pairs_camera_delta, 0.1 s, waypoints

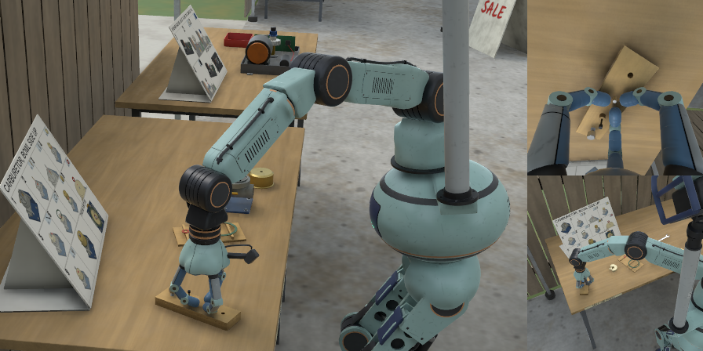R -117 255 1544, -4 92 39, -51 31 -80, 15, tips 0 -16 133, 14 8 132, -13 8 132. Base. Camera 852, 4 -92 -38

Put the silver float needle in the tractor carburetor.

position x=+0 y=+2 z=+1 thumb thumb_x=+0 thumb_y=+0 thumb_z=+0 index index_x=+0 index_y=+0 index_z=+0 middle middle_x=+1 middle_y=-1 middle_z=+0 | base forward=+0 left=+0 turn_left=+0.0
